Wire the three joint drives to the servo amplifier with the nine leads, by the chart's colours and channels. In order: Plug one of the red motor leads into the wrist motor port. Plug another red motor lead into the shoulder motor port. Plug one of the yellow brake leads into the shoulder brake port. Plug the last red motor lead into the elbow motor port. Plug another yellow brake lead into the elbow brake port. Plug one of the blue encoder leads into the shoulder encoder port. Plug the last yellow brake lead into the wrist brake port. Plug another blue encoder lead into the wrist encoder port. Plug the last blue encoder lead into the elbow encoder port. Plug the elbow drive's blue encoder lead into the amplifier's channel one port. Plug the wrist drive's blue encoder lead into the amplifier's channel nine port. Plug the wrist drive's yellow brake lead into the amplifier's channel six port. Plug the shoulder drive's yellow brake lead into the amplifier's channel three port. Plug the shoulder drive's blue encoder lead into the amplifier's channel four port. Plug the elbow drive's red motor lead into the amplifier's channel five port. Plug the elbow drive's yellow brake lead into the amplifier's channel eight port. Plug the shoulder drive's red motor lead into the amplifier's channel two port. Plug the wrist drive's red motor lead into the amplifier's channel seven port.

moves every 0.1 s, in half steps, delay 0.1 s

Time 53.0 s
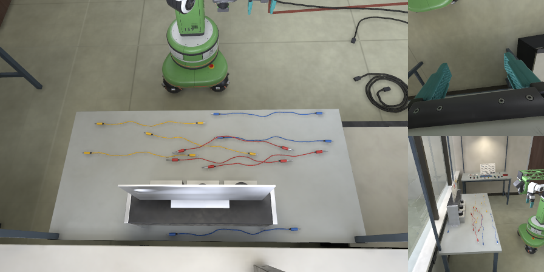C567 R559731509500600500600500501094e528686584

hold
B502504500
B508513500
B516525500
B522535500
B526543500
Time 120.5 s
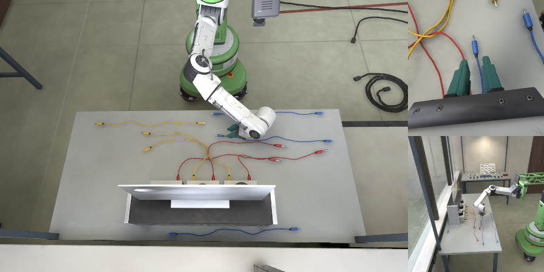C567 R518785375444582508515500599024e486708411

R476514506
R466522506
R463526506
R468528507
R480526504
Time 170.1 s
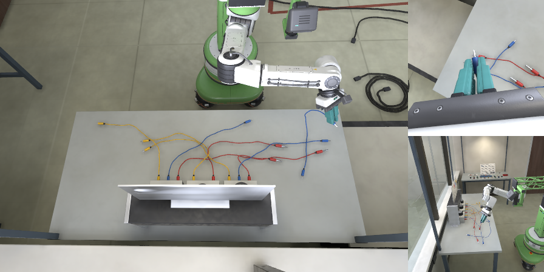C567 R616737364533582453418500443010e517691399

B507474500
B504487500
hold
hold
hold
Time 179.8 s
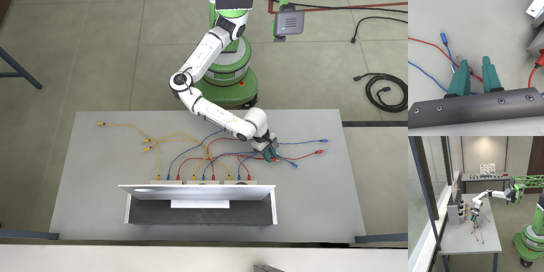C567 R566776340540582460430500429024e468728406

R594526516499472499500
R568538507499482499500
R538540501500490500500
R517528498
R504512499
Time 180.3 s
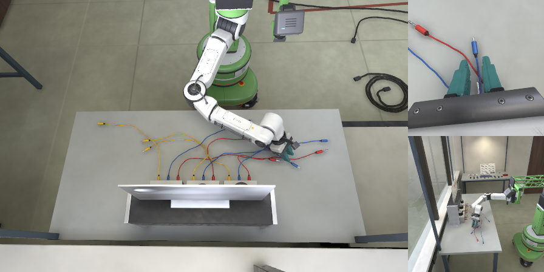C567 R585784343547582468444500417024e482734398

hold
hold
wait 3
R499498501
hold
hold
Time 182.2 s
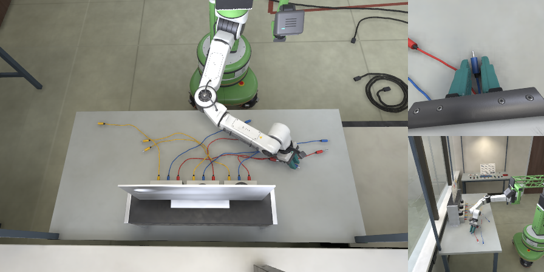C567 R593793337547582467443500418021e493739395

hold
R501502501
R501500501500500500479
hold
hold
R500500500
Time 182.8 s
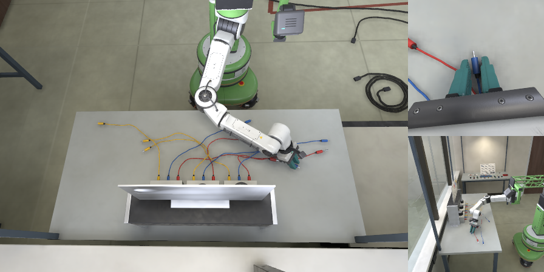C567 R594794337547582467443500418021e493740395

hold
hold
hold
hold
hold
R497474500500502500500
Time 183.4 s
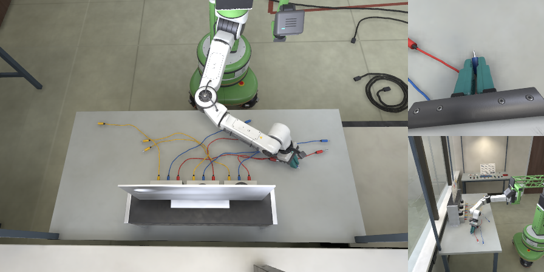C567 R594794337547582467443500418011e493740395

R490444498500506500500
R465420491500518500500
R437414481500530500500
R418412474500540500500
R408420472500544500500
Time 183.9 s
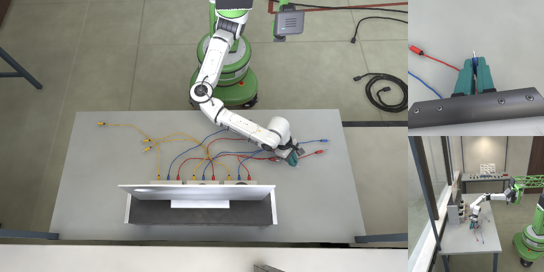C567 R586779335543582461433500426011e488730395

R404424473500546500500
R401424473500548500500
R401424473501548501500
R401424473501548501500
R404424473500548500500
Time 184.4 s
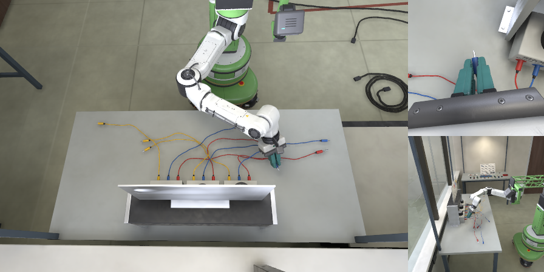C567 R561758327523582447408500461011e477713401

R405426472500546500500
R416442457500540500500
R433462442499532501500
R461486444499520501500
R483500456
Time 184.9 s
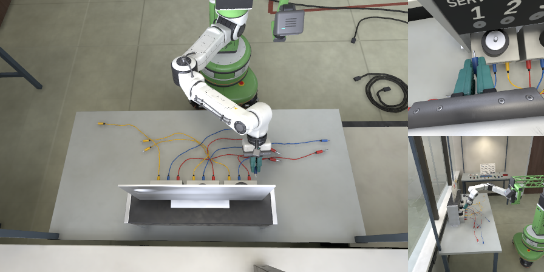C567 R538742316502582443400501498011e475702404

R497506476
R499502493
R500500500500500500500
hold
hold
hold
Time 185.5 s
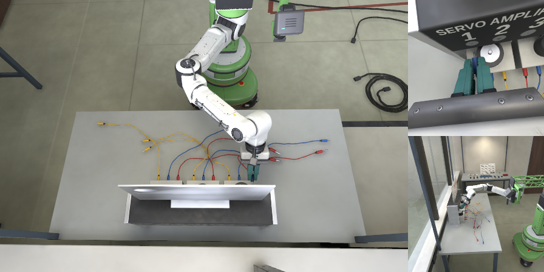C567 R535742310499582442400500502011e478703402

R500500497
R501500492
R501500489501500501500
R501500489
R501500489
R499500490
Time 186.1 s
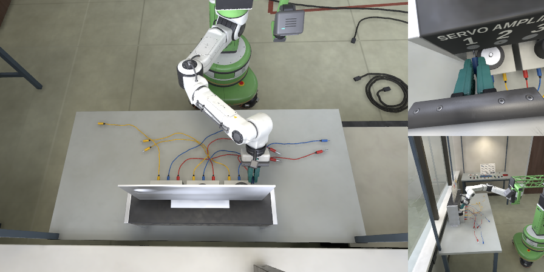C567 R536743308499582443400500502011e480703401

R499498490
R501498492
R501498492
R501498492
R499500490
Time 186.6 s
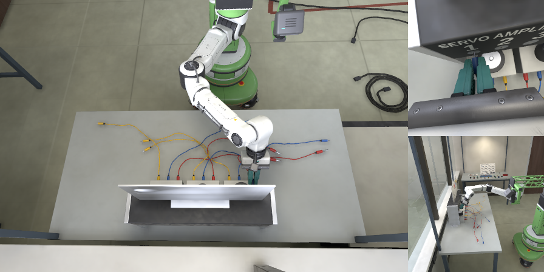C567 R536743306498583444400499502011e481703400

R499500487
R500500484
R498500483
R500500484
hold
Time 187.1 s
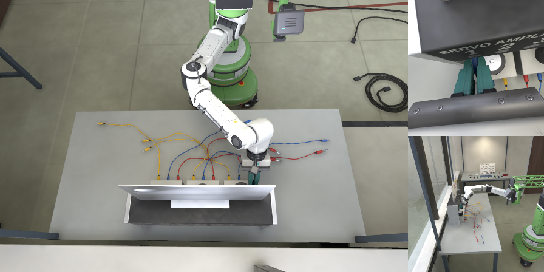C567 R536743304499583444400499502011e483704399

R499500496
R500500500
R500498503
R500498503
hold
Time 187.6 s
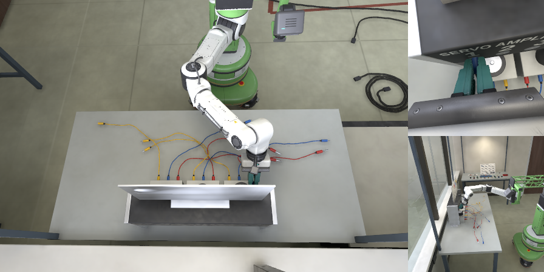C567 R536743304499582443400500502011e483704399

hold
R500498503500500500513
hold
hold
hold
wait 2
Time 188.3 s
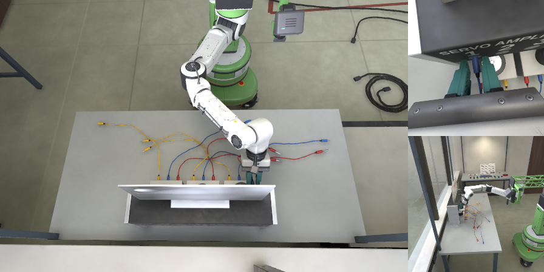C567 R536743304499582443400500502024e482704399

R501492507
R500470524500498500500
R500456545500490500500
R500460569500470500500
R501478585501454499500
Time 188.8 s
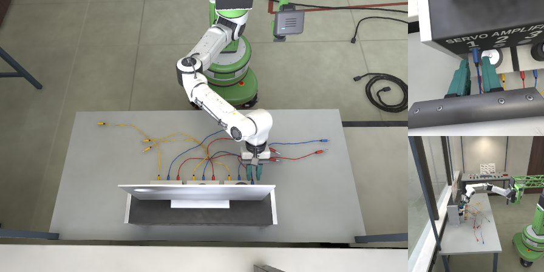C567 R536736311502582443400500496024e479701402

R499496586501446499500
R501516585501442499500e426550547
R501530585500440500500e435566541
R499540586500440500500
R500546588501442499500
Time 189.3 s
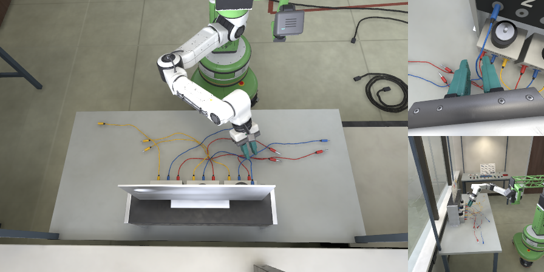C567 R535739334529582451415499448024e459709414

R499552586501442499500
R498554588501440499500
R497556591501440499500
R497560591501440499500
R497560591501440501500
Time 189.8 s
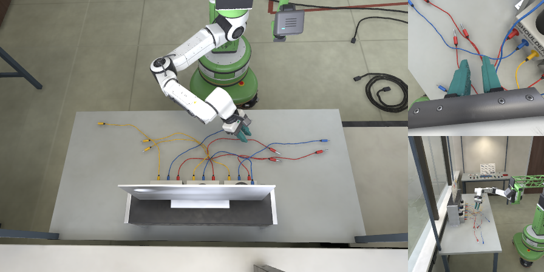C567 R534753357551582473453500412024e448728426

R495560590501440501500
R495560590501440499500
R495560590501442499500
R495564588503444500500
R498572579503450500500
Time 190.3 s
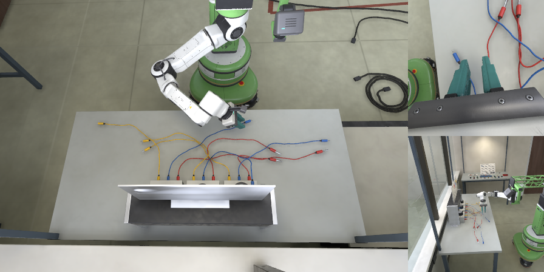C567 R533768381557582502505500400024e445745435

R502574562500460500500
R505562536500478500500
R506542516501490501500
R504522504
R501506501500500500500
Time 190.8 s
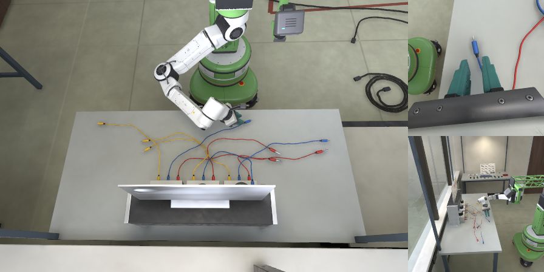C567 R533784392555582517529500404024e446755440

hold
hold
R513506502500498500500
R524514506500496500500
R535522509500494500500
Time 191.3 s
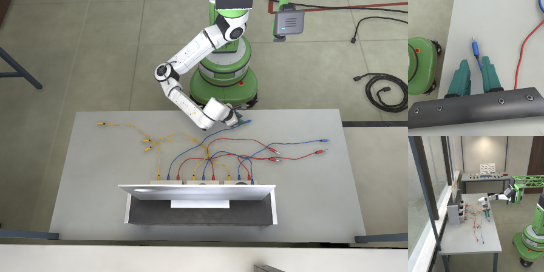C567 R535785392555582517529500404024e446756440

R538526509500494500500
R534530508500494500500
R524528506
R514522504
R507514505
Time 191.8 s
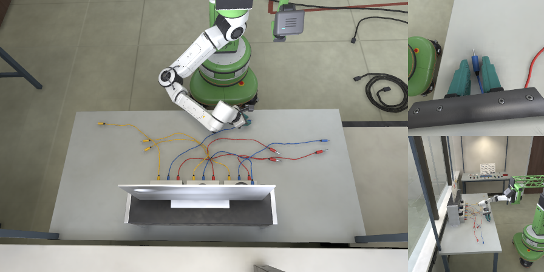C567 R543792394554582519534500406024e450760436

R503508503
R500502500
hold
R500500500500500500476
hold
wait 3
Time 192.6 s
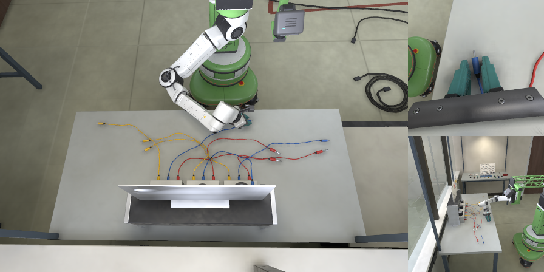C567 R544794395554582519534500406019e451761437

R500500500
hold
hold
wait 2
R499474499
R492448494500504500500
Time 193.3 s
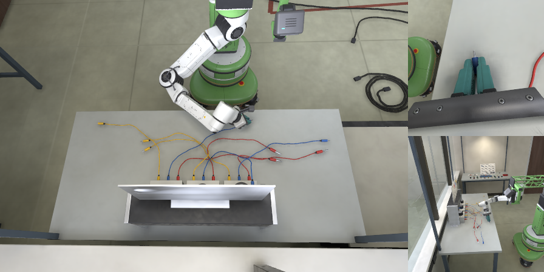C567 R544794395554582519534500406011e451761436

R470430478500516500500
R447426461500530500500
R428430446500540500500e470468529
R419440438500546500500e471472534
R416444435500548500500e471470534
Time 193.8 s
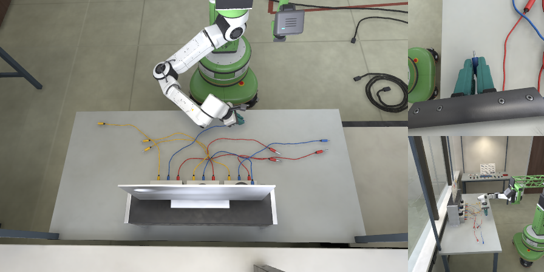C567 R531776385557582506510500401011e445752439

R415444437500548500500e474462528
R415446437500548500500e476460527
R412448437500548500500
R410450435499548501500
R409452434499548501500
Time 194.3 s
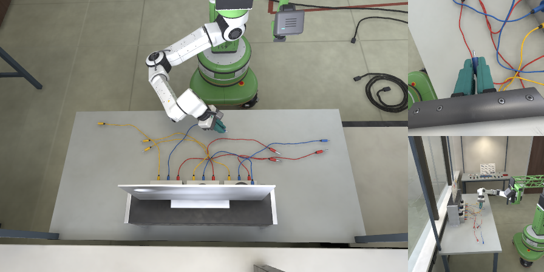C567 R508761368554582481466501406011e438742446

R408456435500550500500
R405458435500550500500
R403460433499552501500
R403464433499552501500
R402468435499552501500
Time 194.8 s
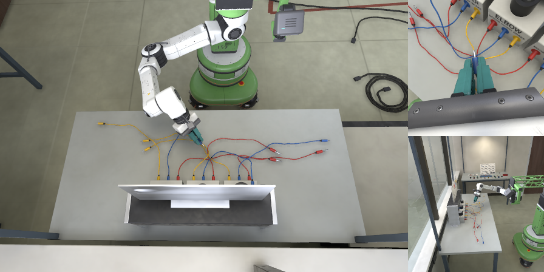C567 R483750350540582459427501431011e436731448

R401472433499552501500
R399474434499554501500
R399476434500554503500
R398476433500552503500
R402480432499550501500
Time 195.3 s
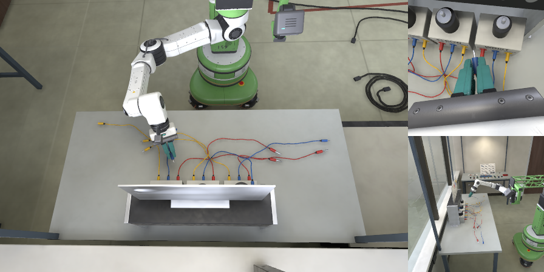C567 R456742332515582445404500473011e437720443

R421492426499542501500
R445502423500530503500
R470510436500516503500
R489512454499506501500
R497510476
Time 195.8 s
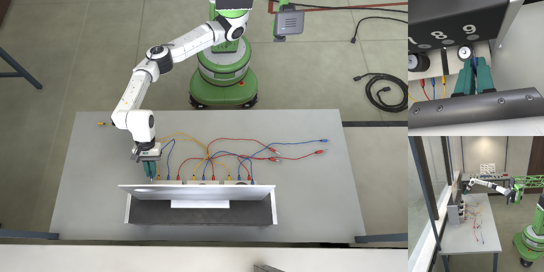C567 R440742314500582443400500501011e446713428

hold
hold
R503500500
hold
hold
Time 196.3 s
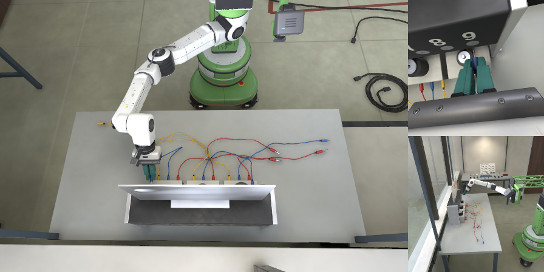C567 R440743312499582443400500501011e448714425

hold
R501500499
hold
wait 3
R500498497
R499498493500502500500
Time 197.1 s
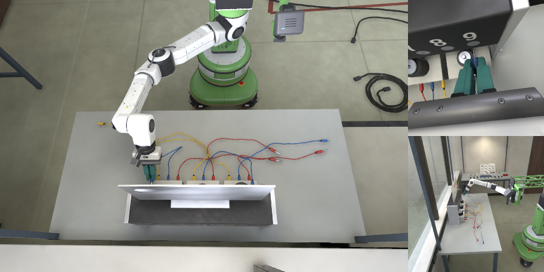C567 R440743312499582443400500501011e449714425

R499498490
R498500489
R498500489
R501498489
R501498492
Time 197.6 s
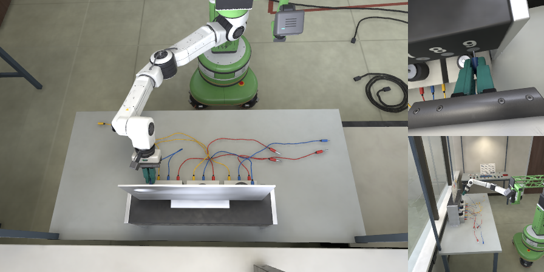C567 R440743309499582443400500502011e451714422

R499498493
R501498492
R499498490
R499498487
R499498487
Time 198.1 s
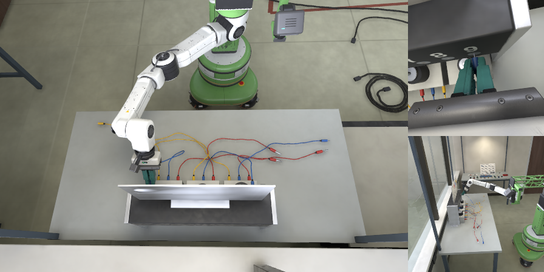C567 R440743307499582443400500502011e453713420

R500498484
R501498483
R500498484
hold
R500498497
